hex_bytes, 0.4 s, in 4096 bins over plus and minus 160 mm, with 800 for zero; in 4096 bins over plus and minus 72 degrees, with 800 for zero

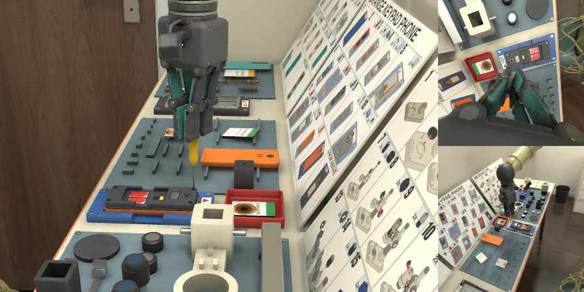R -37 281 740, -2 100 0, -80 -1 60, 6. Base. Camera 404, 0 39 92, 100 0 0

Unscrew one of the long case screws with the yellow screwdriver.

7FE8027E97FF800C12FFF800800800
